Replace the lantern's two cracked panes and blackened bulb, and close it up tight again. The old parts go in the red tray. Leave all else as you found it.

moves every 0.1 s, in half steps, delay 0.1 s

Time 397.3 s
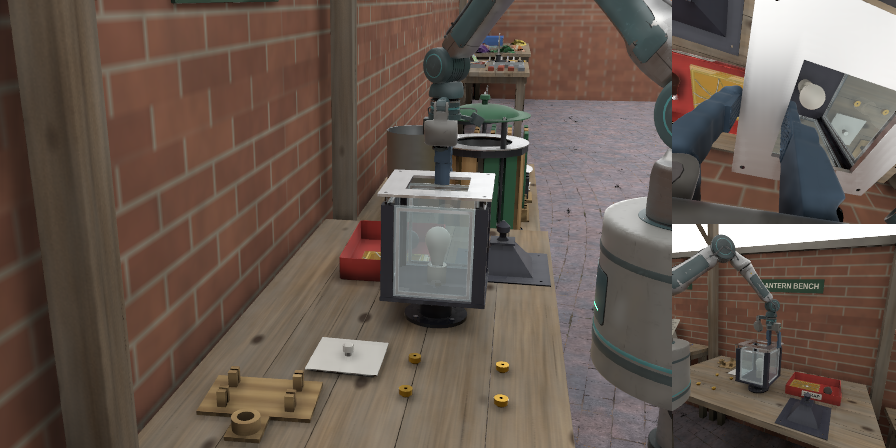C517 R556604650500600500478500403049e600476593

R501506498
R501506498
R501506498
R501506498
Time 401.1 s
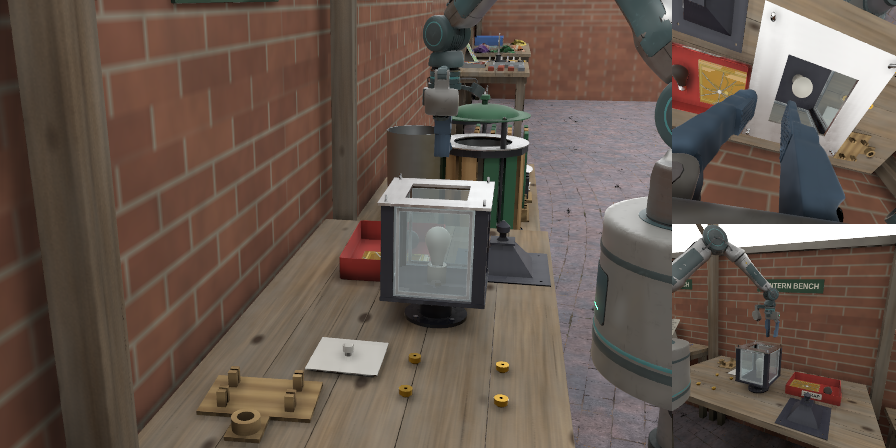C517 R553583645500600500481500402035e604466582

R423500425498484500500
R414518416498482500500
R413532414500480500500
R414536414500478500500
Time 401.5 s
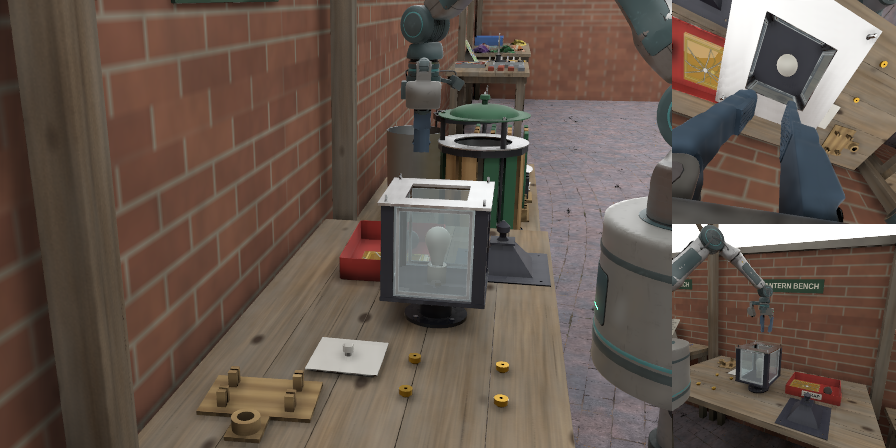C517 R538584630500600499493500400035e596467576

R417540412500478502500
R419542411500478502500
R424546410500478502500
R427552409498478502500
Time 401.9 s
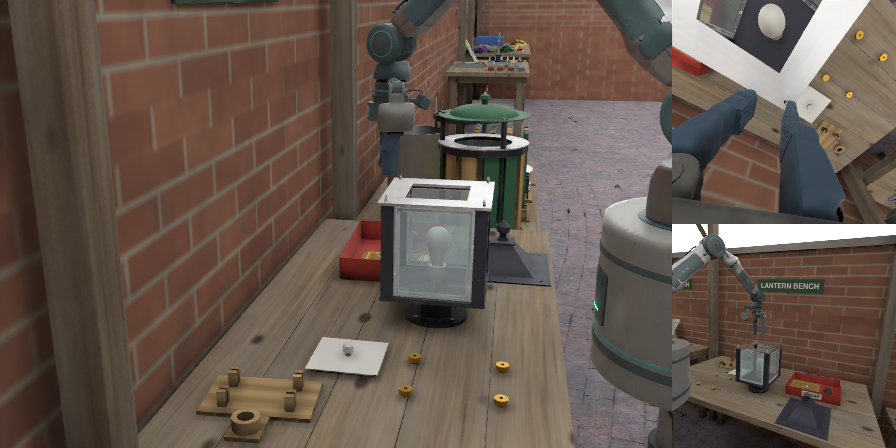C517 R523591615500600500507500400035e587470572

R437560409498476502500
R446568410500476502500
R457580413500476502500
R469590419500474502500
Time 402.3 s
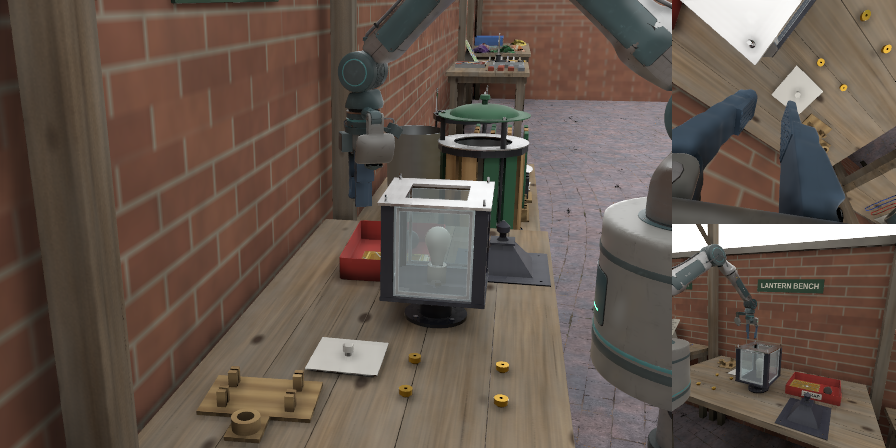C517 R508606594500600500525500403035e573479565

R482602431499472502500
R493608443499472502500
R501616458499474502500
R507618470500476500500
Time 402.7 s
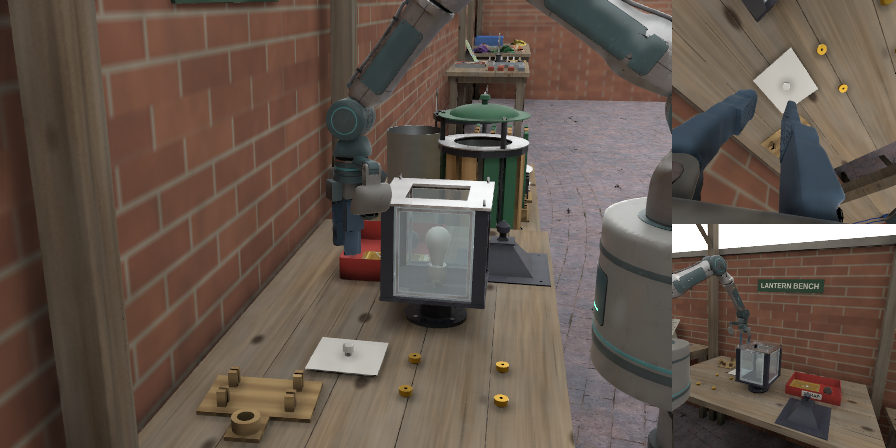C517 R505627581500600500543500410035e562491562

R508614479500480500500
R505600487499486502500
R503574495
R503550499
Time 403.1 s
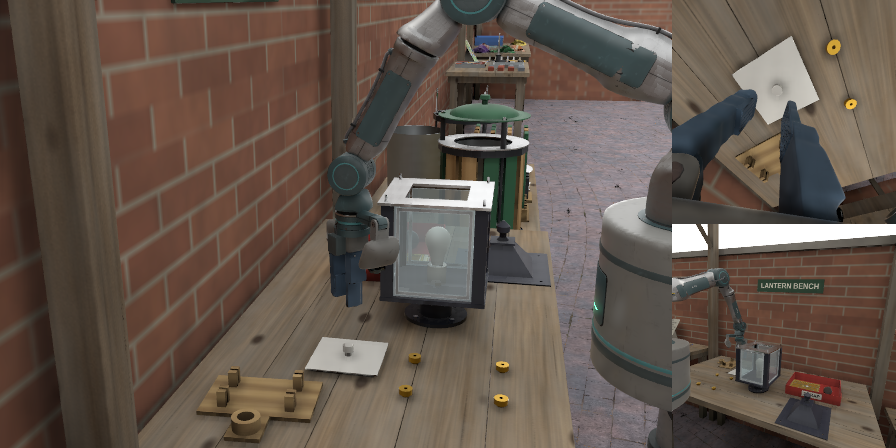C517 R506647577501600500554499416035e556503563

R502522501
hold
R503496499
hold
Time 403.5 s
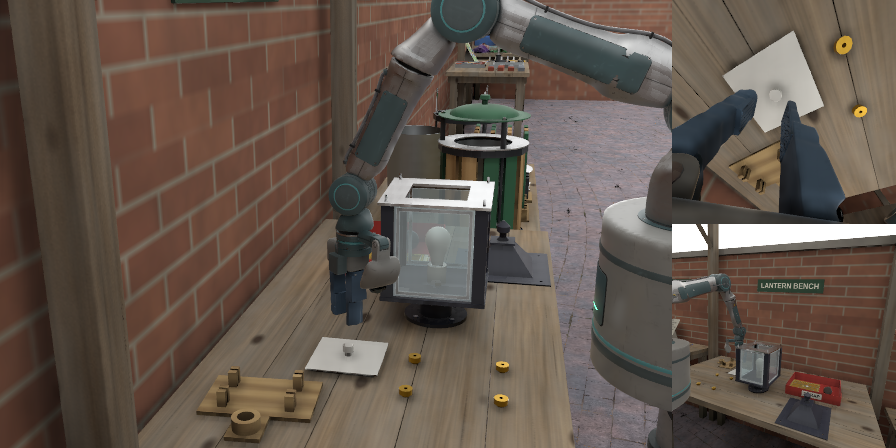C517 R506654577500600499554499416035e554508563

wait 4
R502498501
hold
hold
hold
R502514501
R502534501
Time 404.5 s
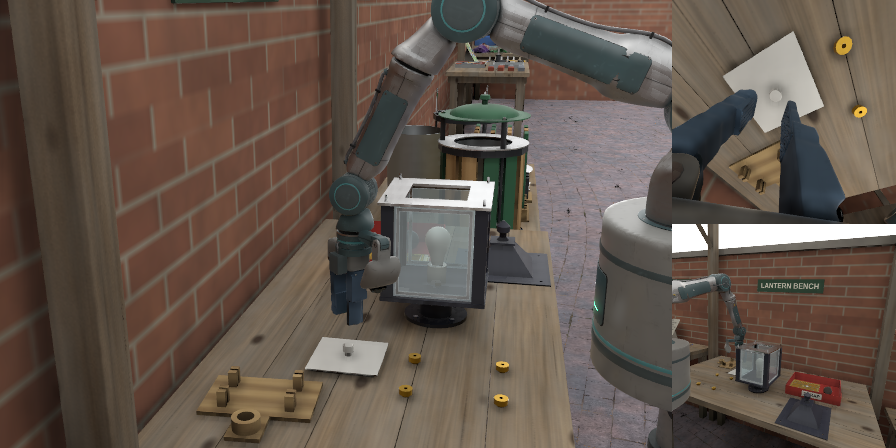C517 R506654577500600499554499416035e553508564

R500552500500498500500
R498558499502498501500
R500554500
R503546499
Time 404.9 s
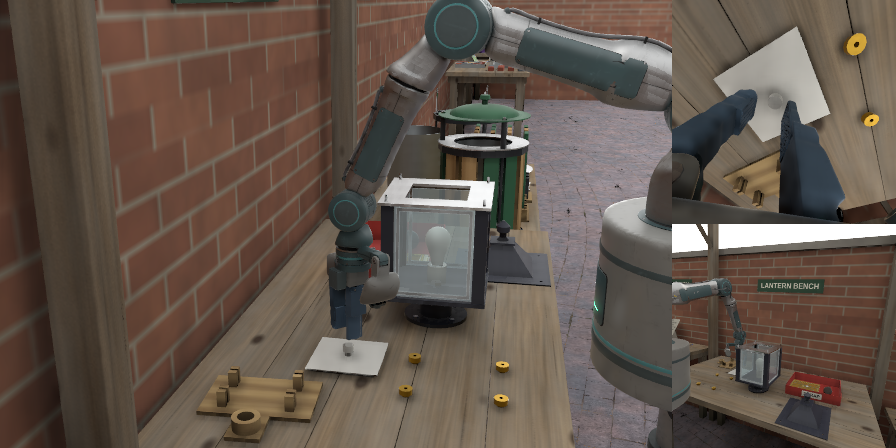C517 R506665578500600500555500416035e550518564

R500530504
R497518505
R497506505
hold
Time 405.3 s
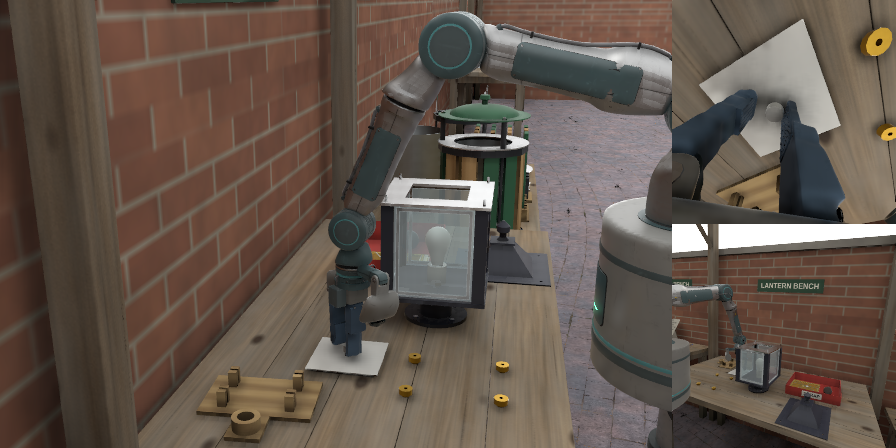C517 R505671578500600500555500416035e549523565

R502498501
R502498501500500500481
hold
hold
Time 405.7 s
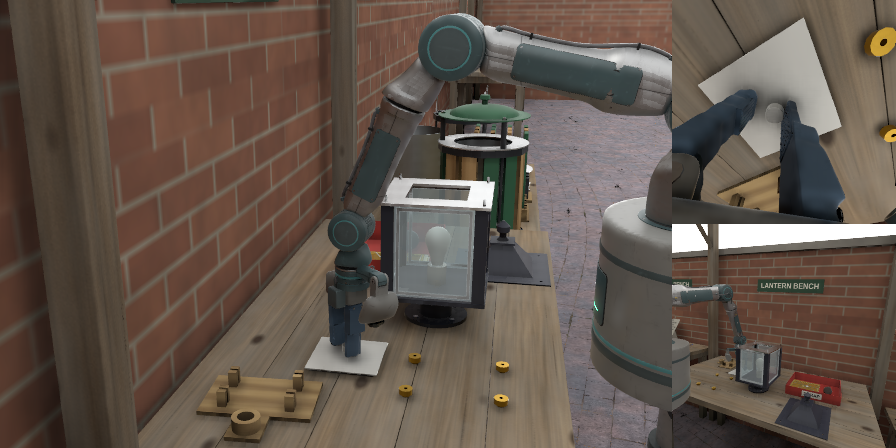C517 R505672579500600500555500416025e549523565

hold
hold
R501498498500500500493
R501498498500500500504
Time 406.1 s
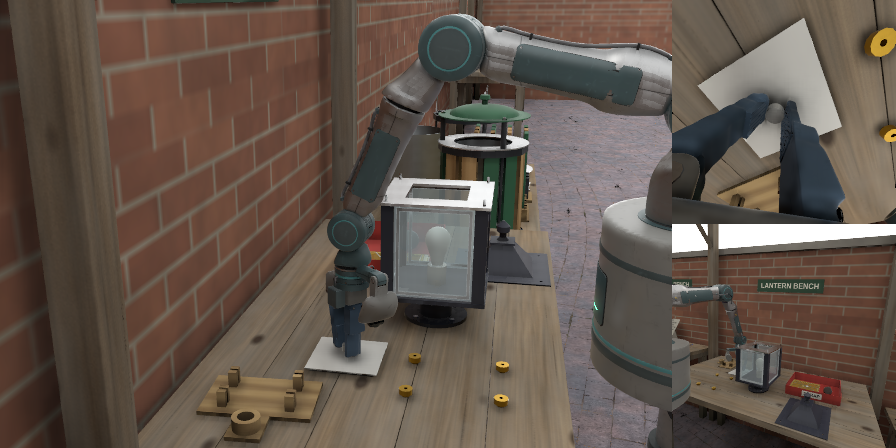C517 R505672579500600499555499416021e549523565

hold
hold
hold
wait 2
R503480499
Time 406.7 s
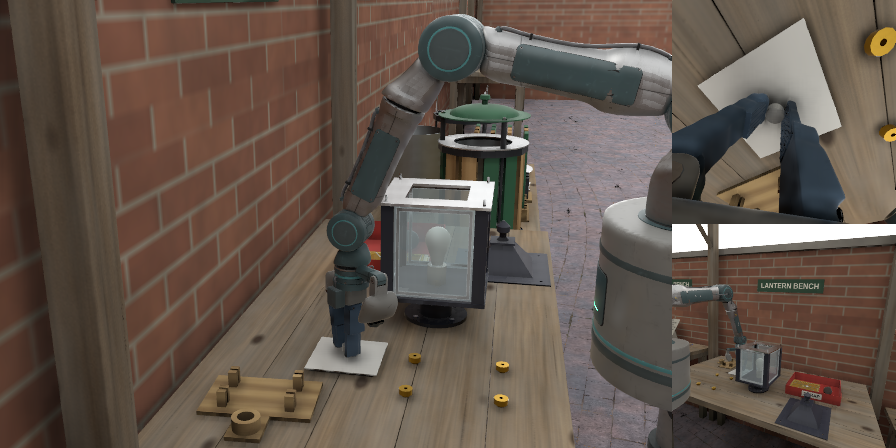C517 R505672579500600499555499416021e549523565

R503462499
R504436498
R509416497
R517394492
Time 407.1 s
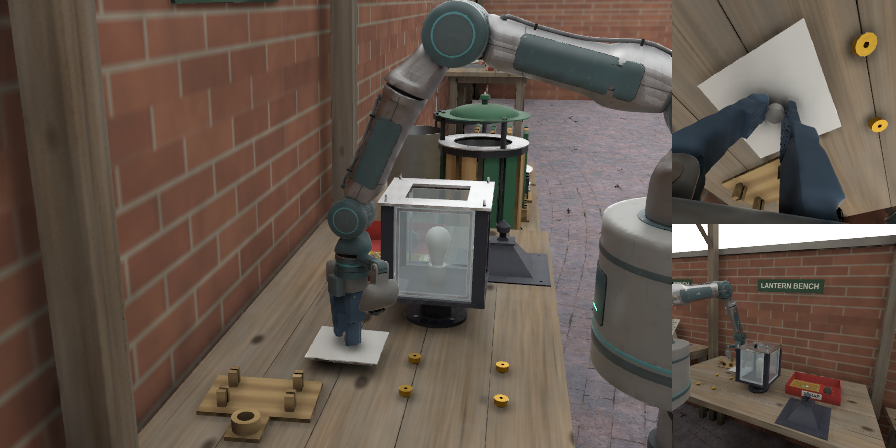C517 R505661578500600500555500416021e552513564

R526380488
R533374486
R538372486
R543374489
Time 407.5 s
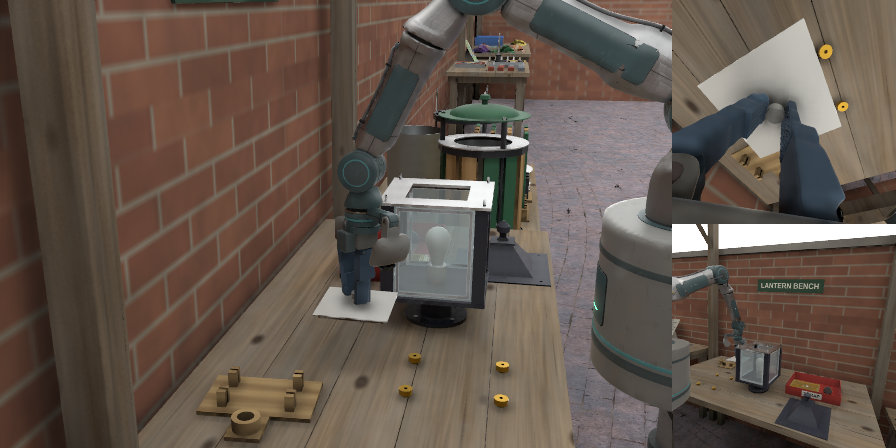C517 R510640576500600500555500416021e558497562

R545374493
R548376500
R549378508
R551380521
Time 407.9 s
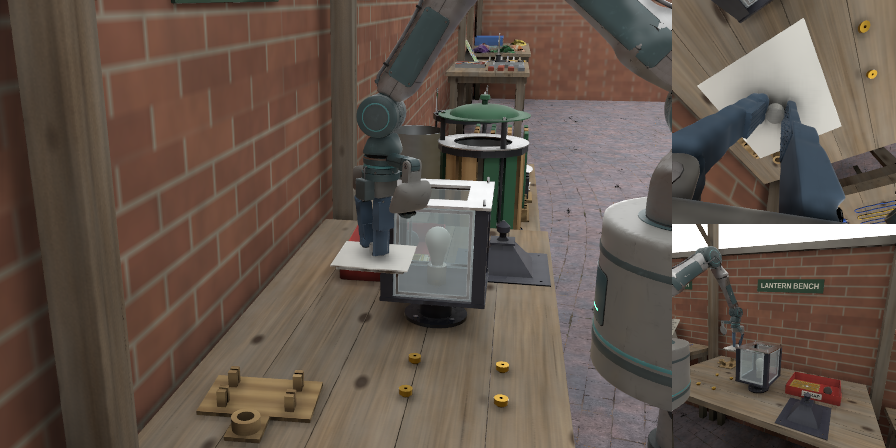C517 R520612576500600500555500416021e577473557

R554384535
R556394553
R557406570
R557426589
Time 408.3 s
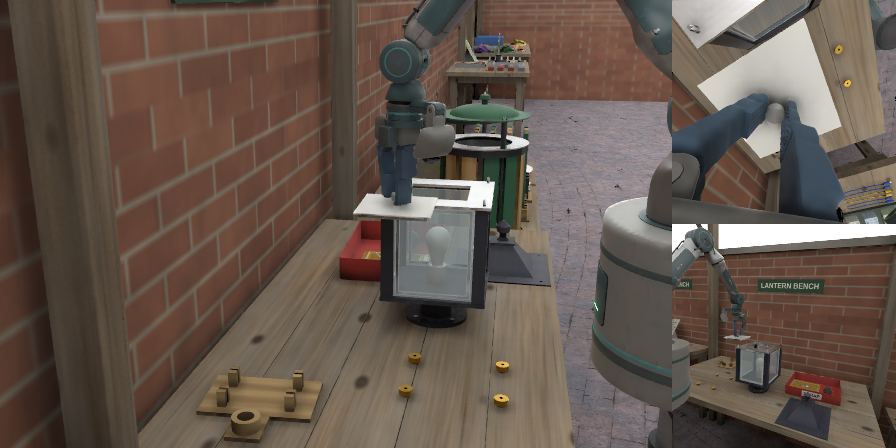C517 R531591585500600499555500416021e594461557

R558444602
R559470612
R557490618503502499500
R555514617
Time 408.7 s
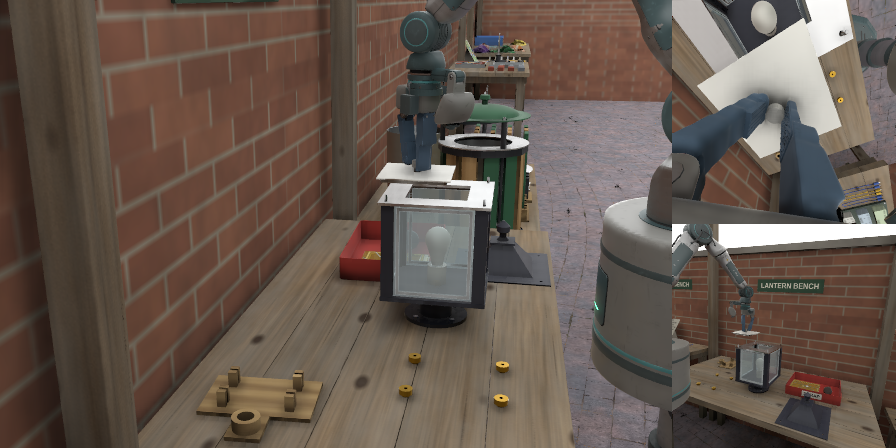C517 R542585607500600499554499416021e602459565

R555526614
R552540602
R546546588
R533544559
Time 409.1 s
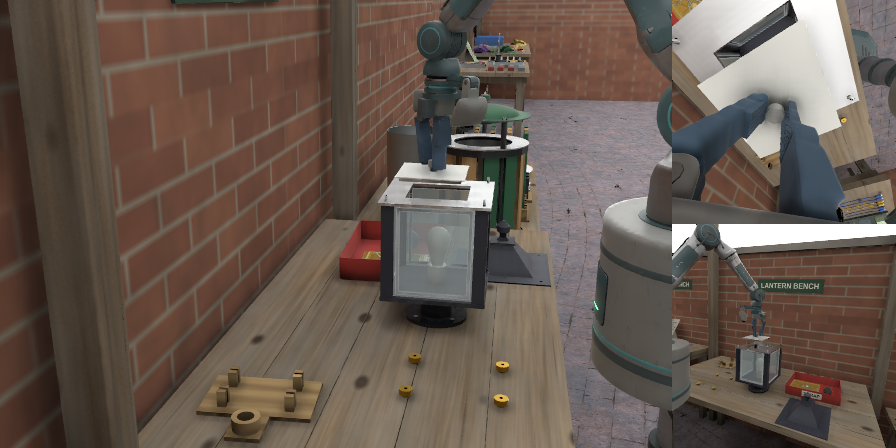C517 R552592627500600499554499416021e602464577

R519534533
R509518513
hold
hold
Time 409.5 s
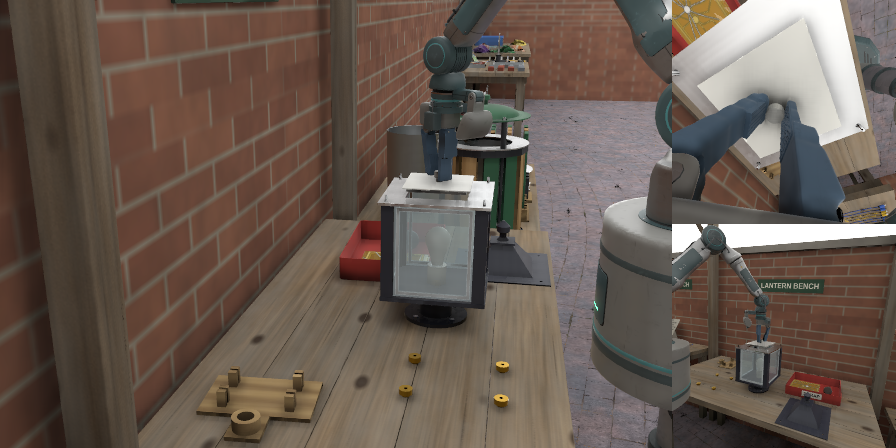C517 R554597632500600500554500416021e601467581

hold
hold
R501500498
R500504496498500499500
R500506496
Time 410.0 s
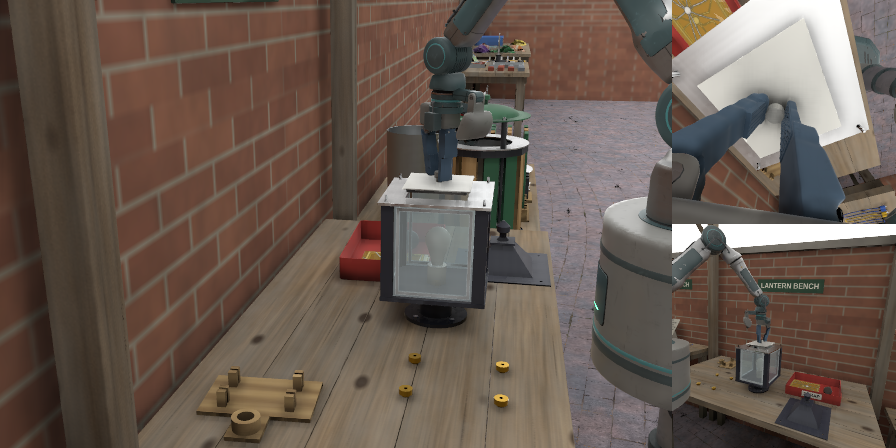C517 R554598632500600499554499416021e601467582

R500508496498500499500
R502508497
R502508497
R501508498
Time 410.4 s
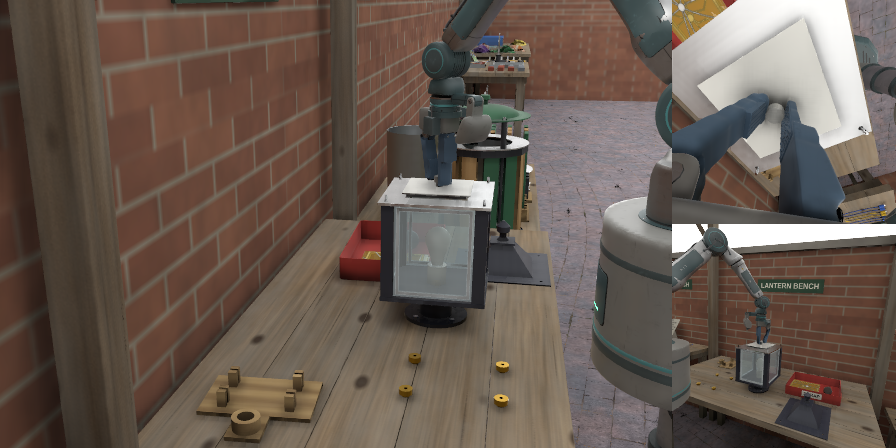C517 R554600632501600498554498416021e600468582

R501508498
R501508498
R502508497
R502496497
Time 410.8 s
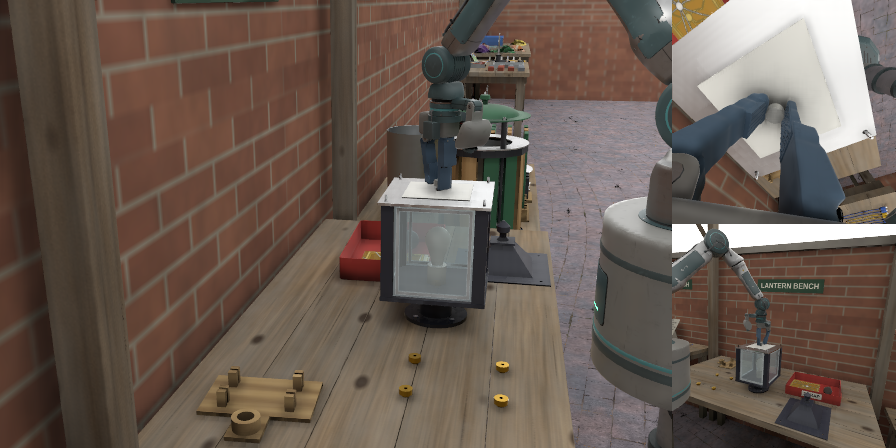C517 R554602632501600498554498416021e599469583

hold
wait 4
R501496498500500500513
hold
R502498497
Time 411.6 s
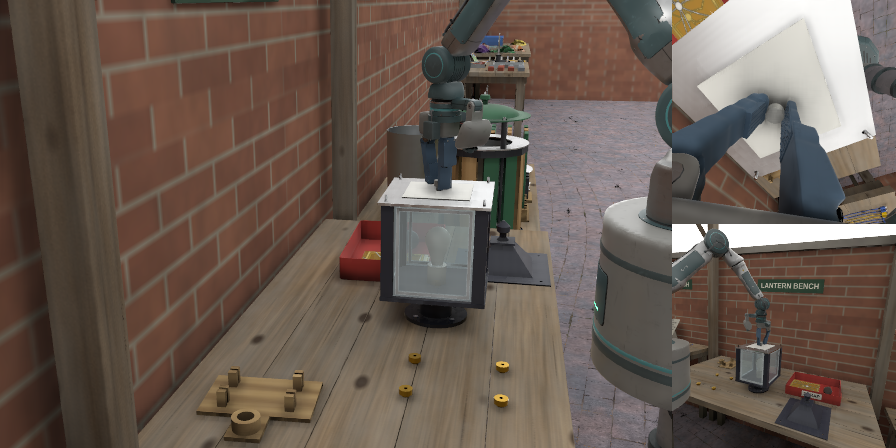C517 R554602632501600498554498416028e599469584

hold
hold
R503496495
R505496492
R504496490
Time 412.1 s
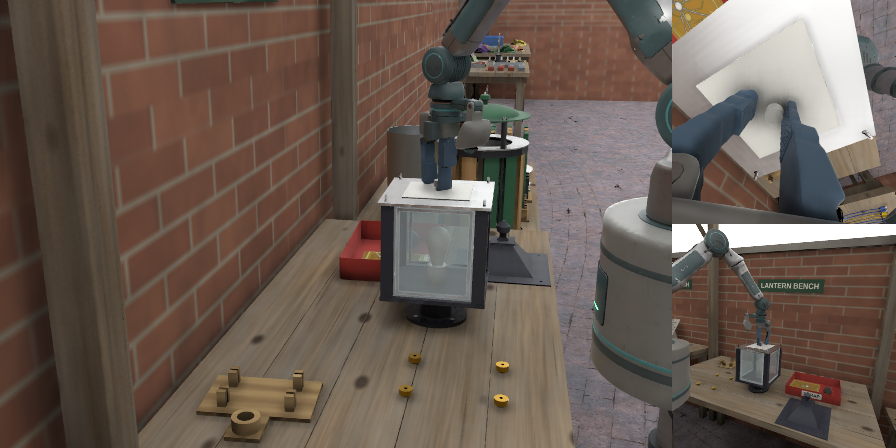C517 R555602632501600498554498416034e599469583

hold
hold
hold
hold
R502498497
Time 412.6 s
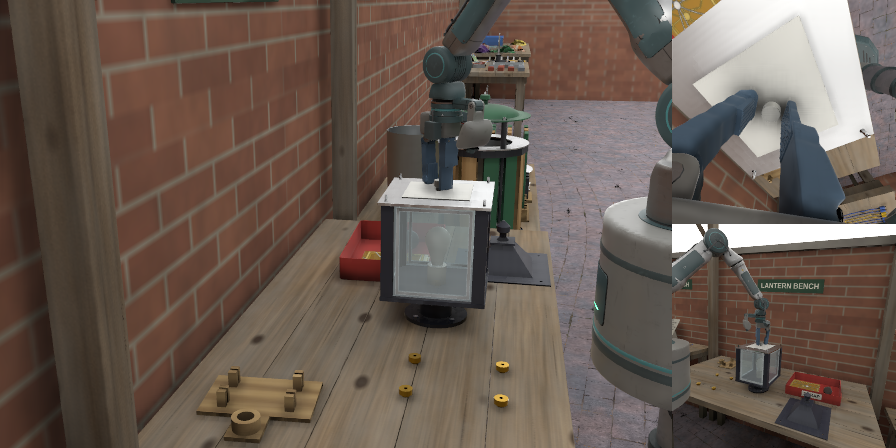C517 R555602631501600498554498416034e599469583

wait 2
R502494497
R502478497
R502456497500500500513
R502430497
R503416499
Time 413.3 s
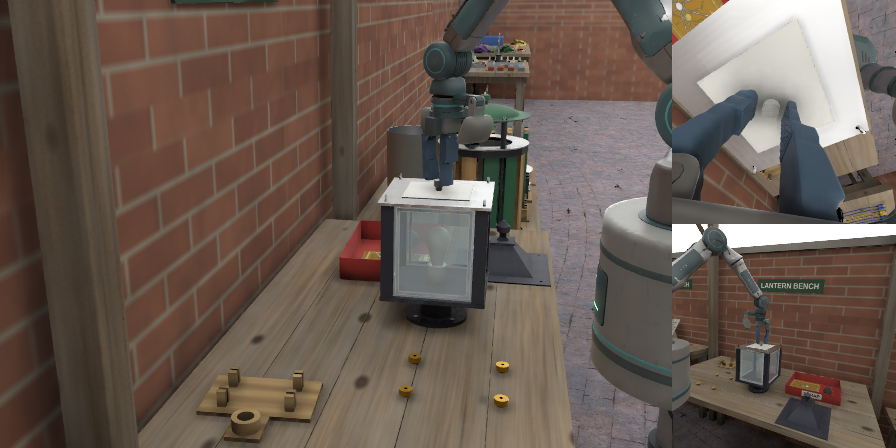C517 R555598631501600498554498416034e601467581

R507422507
R516444520
R533478542500500500500
R546504562
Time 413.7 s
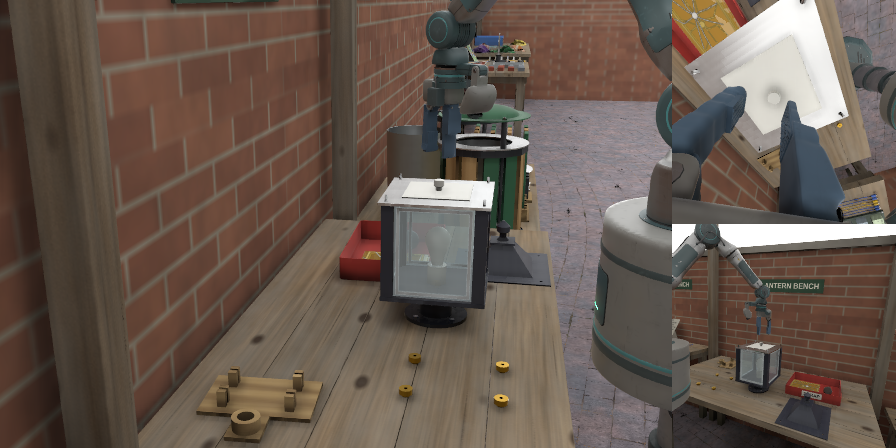C517 R556584633501600498554498416047e606462577

R558524580
R566532590502500501500
R570536594
R571536593
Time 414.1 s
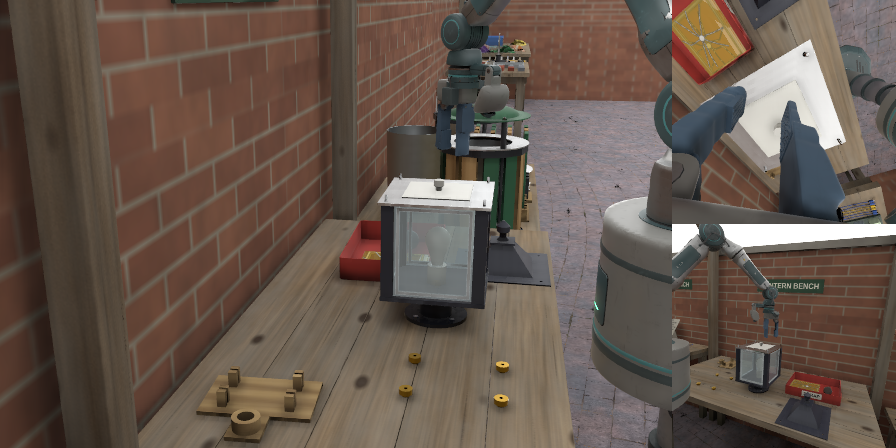C517 R569588651500600498554498416047e610468589

R571538593503500499500
R571540593
R571540593
R570542592
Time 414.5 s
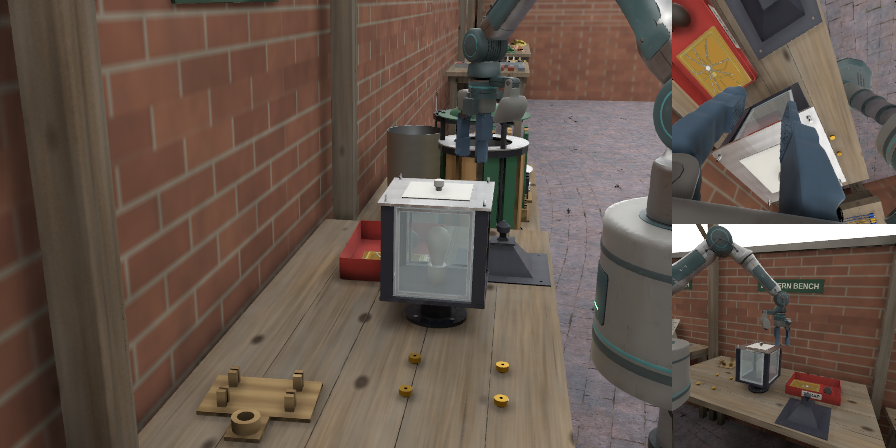C517 R581596668500600498554498416047e614474599

R568548591
R567552588
R565560584504500500500
R563566580
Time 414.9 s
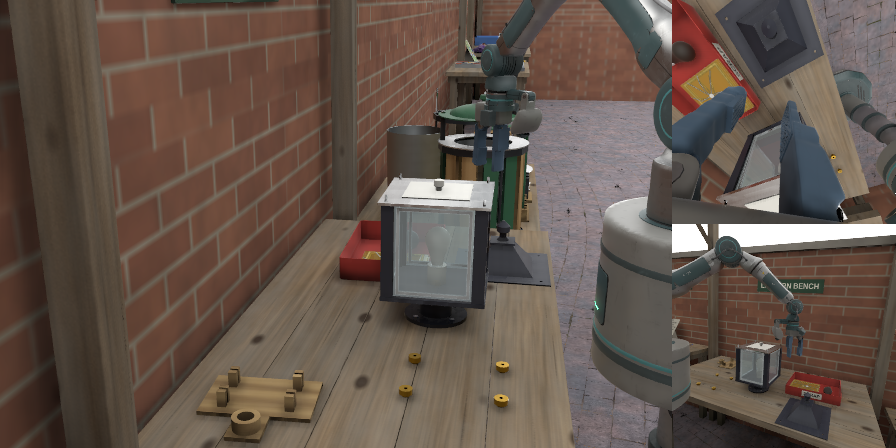C517 R596607689500600498554498416047e620491616

R555578573
R549586564
R536592547
R526588531
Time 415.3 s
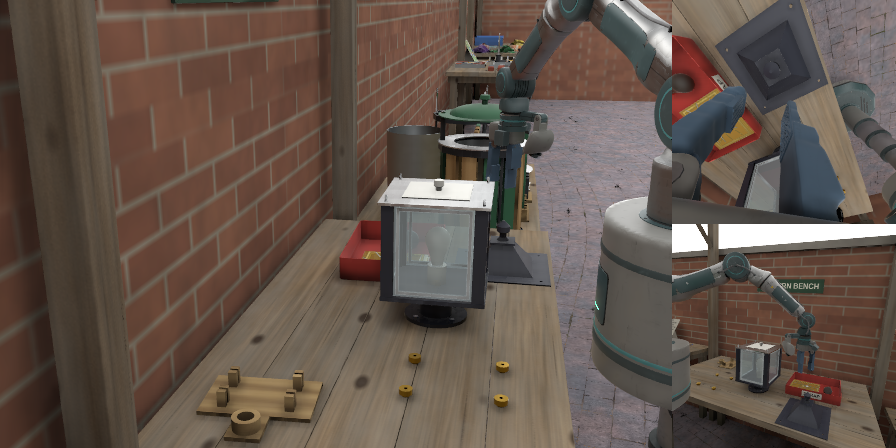C517 R607624704499600499554499416047e625509627

R512570515
R504548505
R500520500
hold
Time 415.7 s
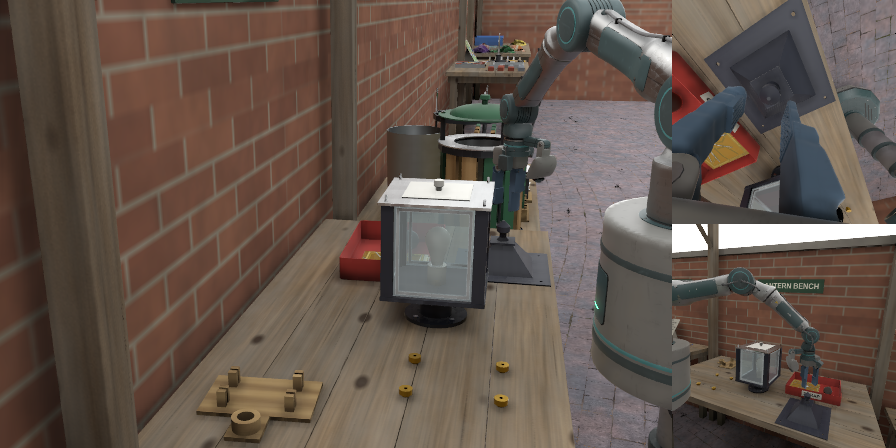C517 R609637707500600499554500416047e625518630

R501496498
hold
hold
R498516496
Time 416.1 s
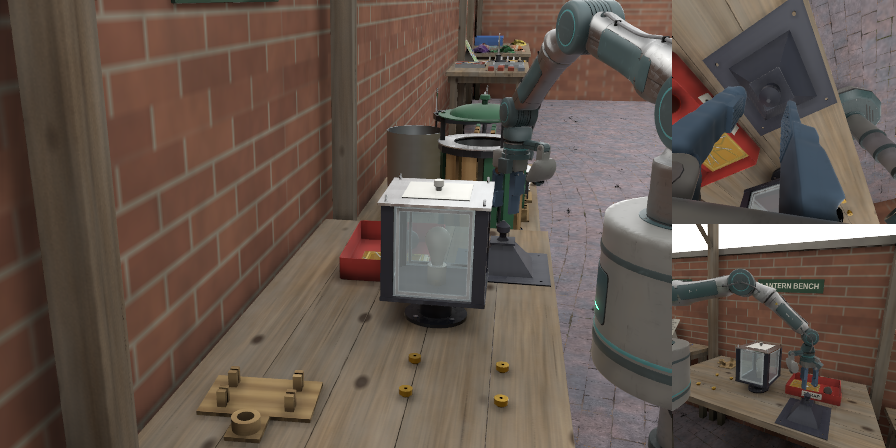C517 R609637707500600500554500416047e625518630

R495534497
R495548497
R498546499
R502544497
